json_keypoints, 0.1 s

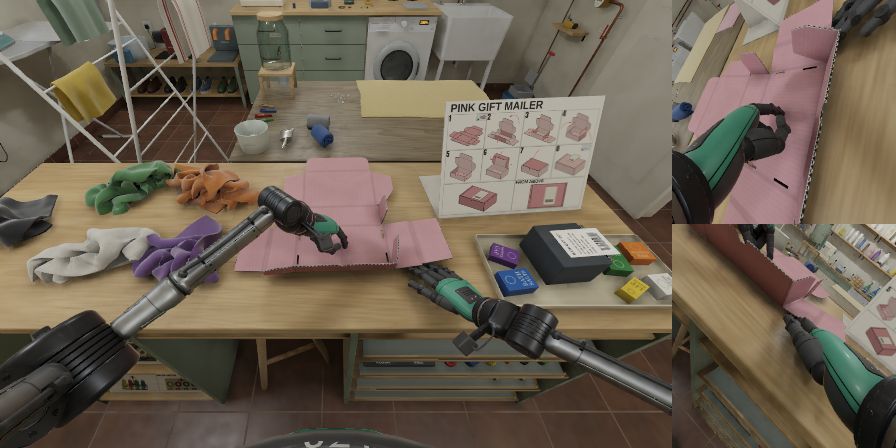R 382 -215 -28, 13 18 -97, 92 34 19, 29, tips 55 104 75, 27 142 98, 4 153 103, -18 145 97, -40 123 85. L 496 32 24, -9 9 -99, -70 70 13, 0, tips 33 -78 95, 28 -111 121, 6 -40 64, -10 -37 59, -22 -38 54. Base. Head 0 46. Camera 92 0 571, 68 0 -73, 0 -100 0
{"right": {"points": [366.2, -237.1, 89.3, 359.6, -223.5, -32.2, 404.3, -206.8, -23.1], "thumb": [55.4, 103.6, 74.9], "index": [26.8, 141.7, 98.1], "middle": [3.9, 152.7, 103.2], "ring": [-17.9, 144.9, 97.5], "little": [-40.3, 122.8, 85.4]}, "left": {"points": [507.1, 21.3, 142.9, 489.2, 39.1, 25.1, 503.2, 25.0, 22.6], "thumb": [33.2, -77.9, 94.5], "index": [28.0, -111.1, 121.2], "middle": [5.5, -40.2, 63.8], "ring": [-9.6, -37.4, 58.7], "little": [-22.1, -37.5, 54.2]}, "base": [0.0, 0.0, 0.000], "head": [0.001, 0.798]}

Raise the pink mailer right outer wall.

{"right": {"points": [367.1, -236.9, 89.8, 360.4, -223.2, -31.8, 405.5, -206.4, -22.5], "thumb": [55.5, 103.7, 74.2], "index": [26.9, 142.7, 97.5], "middle": [3.8, 154.6, 99.3], "ring": [-17.9, 145.0, 97.3], "little": [-40.1, 122.2, 86.0]}, "left": {"points": [506.3, 21.5, 118.8, 487.7, 39.7, 1.2, 501.7, 25.6, -1.5], "thumb": [33.1, -78.1, 94.3], "index": [28.7, -110.5, 121.2], "middle": [5.5, -39.8, 63.9], "ring": [-9.6, -37.5, 58.6], "little": [-21.9, -37.4, 54.8]}, "head": [0.003, 0.797]}
